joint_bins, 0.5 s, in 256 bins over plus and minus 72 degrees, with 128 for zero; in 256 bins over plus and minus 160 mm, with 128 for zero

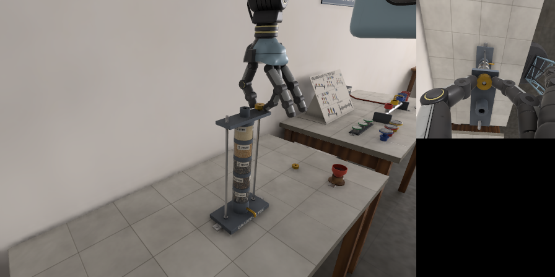R joints -14 50 -33 118 -121 -30 -76, 603 -126 373, 0 0 -100, -98 -22 0, 23, tips 0 -27 175, 30 111 168, 0 20 177, -30 112 167. Torso joints 889. Base. Camera 107 344 568, 79 -46 -42, -51 -86 -2

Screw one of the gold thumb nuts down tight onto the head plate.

116 136 113 128 143 116 205 14 128 128 128 128 121 132 128 128 128 128 120 133 128 128 128 128
